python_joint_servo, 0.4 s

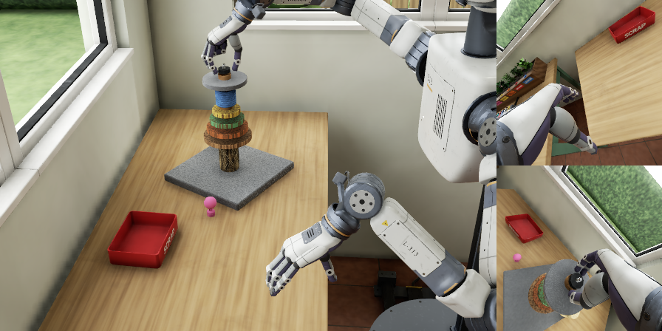R joints 121 64 -106 96 88 -69 30, 592 -350 343, -1 0 -100, 100 7 -1, 39, tips 15 19 124, 24 74 125, 6 74 125, -10 40 64, -22 39 58. L joints 18 46 -3 126 41 -96 27, 492 320 162, 0 0 -100, -100 0 0, 96, tips 15 12 123, 21 -106 124, 4 -106 125, -13 -107 122, -28 -104 102. Torso joints 608. Base. Camera 658 1204 958, -7 -86 -51, -99 10 -3
right.servo_j([2.120, 1.113, -1.842, 1.679, 1.528, -1.207, 0.521])
right.gripper.move(0.039)
right.move_thumb(0.015, 0.019, 0.124)
right.move_index(0.024, 0.074, 0.125)
right.move_middle(0.006, 0.074, 0.125)
right.move_ring(-0.010, 0.040, 0.064)
right.move_little(-0.022, 0.039, 0.058)
left.servo_j([0.321, 0.795, -0.053, 2.193, 0.723, -1.670, 0.465])
left.gripper.move(0.096)
left.move_thumb(0.015, 0.012, 0.123)
left.move_index(0.021, -0.106, 0.124)
left.move_middle(0.004, -0.106, 0.125)
left.move_ring(-0.013, -0.107, 0.122)
left.move_little(-0.028, -0.104, 0.102)
torso.move(0.608)
base.move(0.000, 0.000, 0.000)

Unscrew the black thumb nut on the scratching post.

right.servo_j([2.170, 0.886, -1.948, 1.669, 1.299, -1.641, 1.552])
right.move_thumb(0.015, 0.020, 0.124)
right.move_index(0.023, 0.074, 0.125)
right.move_middle(0.006, 0.073, 0.125)
right.move_ring(-0.010, 0.040, 0.066)
right.move_little(-0.021, 0.039, 0.059)
left.servo_j([0.326, 0.796, -0.054, 2.193, 0.725, -1.673, 0.465])
torso.move(0.606)
